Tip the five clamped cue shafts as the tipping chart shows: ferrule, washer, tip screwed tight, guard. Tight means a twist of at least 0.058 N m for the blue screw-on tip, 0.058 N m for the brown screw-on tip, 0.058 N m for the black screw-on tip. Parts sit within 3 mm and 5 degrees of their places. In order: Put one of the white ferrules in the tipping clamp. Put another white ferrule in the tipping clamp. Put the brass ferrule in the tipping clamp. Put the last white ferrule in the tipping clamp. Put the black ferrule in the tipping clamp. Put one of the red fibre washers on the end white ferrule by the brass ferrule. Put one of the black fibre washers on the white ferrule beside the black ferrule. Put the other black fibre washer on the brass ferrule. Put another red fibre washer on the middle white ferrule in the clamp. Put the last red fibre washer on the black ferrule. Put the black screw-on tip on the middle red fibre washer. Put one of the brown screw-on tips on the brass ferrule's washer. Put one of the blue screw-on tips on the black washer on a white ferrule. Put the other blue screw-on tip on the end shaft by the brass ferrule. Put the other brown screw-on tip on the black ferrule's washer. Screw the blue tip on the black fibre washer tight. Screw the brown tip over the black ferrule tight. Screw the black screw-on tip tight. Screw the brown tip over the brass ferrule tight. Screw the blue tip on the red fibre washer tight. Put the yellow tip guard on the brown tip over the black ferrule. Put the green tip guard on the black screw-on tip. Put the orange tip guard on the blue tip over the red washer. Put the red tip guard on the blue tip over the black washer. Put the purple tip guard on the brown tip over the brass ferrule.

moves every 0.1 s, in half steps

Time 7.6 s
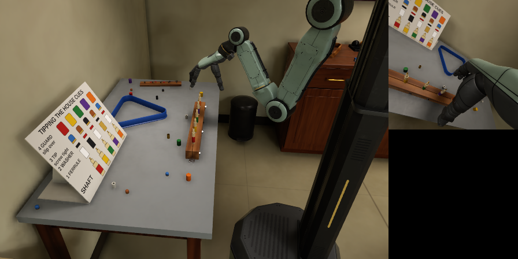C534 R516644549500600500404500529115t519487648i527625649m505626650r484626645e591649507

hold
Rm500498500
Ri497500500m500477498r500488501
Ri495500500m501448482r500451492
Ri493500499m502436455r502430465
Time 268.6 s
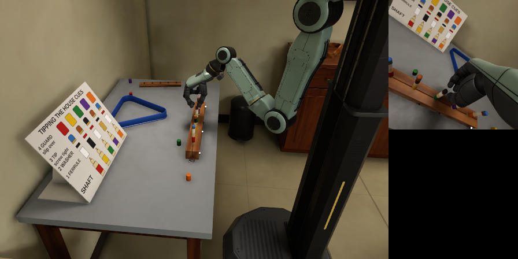C534 R502662537500600500401500517013t516539649i530572650m508571650r487549579e586651488

R515500432m500501500
R539498459t513508500i500501500
R534500507t504504499
R517502545t501501500
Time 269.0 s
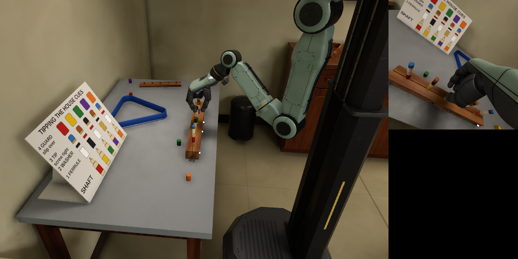C534 R507662528499600500401499517014t520540649i530572650m509575651r487549579e593652482

R510502564t499500500
R512502565m498490497
R488500543
R462500512i498491498m500499500
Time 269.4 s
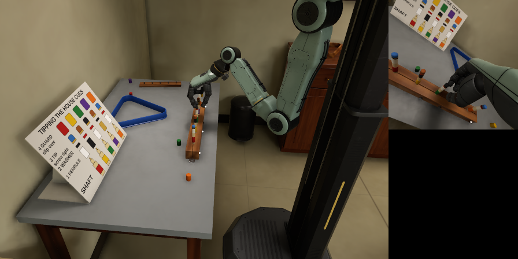C534 R507662539499600499401500517014t520540649i531574650m508571649r487549579e588652487

R458498462i500497499
R477500426
R514500433i500501500m500501500
R537498460t513508499
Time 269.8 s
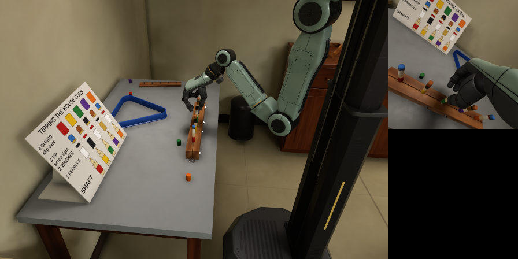C534 R502662530500600500401500517018t513534649i531571649m508572650r487549579e590652484

R520498507t504503499
R490500537t501501500
R484502535498500499500
R493502517t499500500
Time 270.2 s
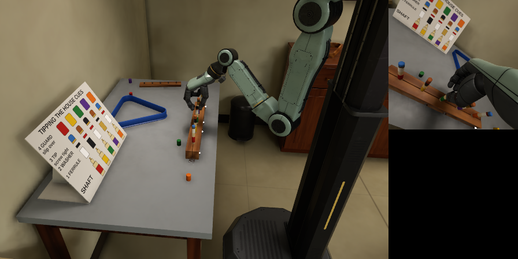C534 R504662532500600500401500517013t520540649i530572650m508573650r487549579e589652485

Rt499500500
hold
Rt498501500
Rt499501500
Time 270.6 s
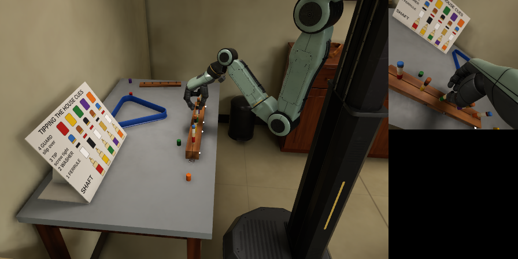C534 R504662532500600500401500517013t520540649i530572650m508573650r487549579e589652485

hold
hold
Rt500501500i500498500m500497500
R498500499i500496500m500495500
